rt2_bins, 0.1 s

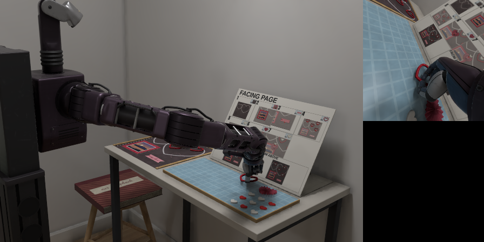R 490 -425 26, 0 0 -100, 83 56 0, 0, tips 15 30 90, 16 45 91, 5 37 55, -8 34 49, -18 34 44. Base. Camera -481 -1122 564, 67 69 -27, 72 -69 1

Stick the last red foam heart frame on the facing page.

0 128 128 129 128 128 128 254 128 128 128 128 128 128 128 128 128 128 128 128 128 128 128 128 128 128
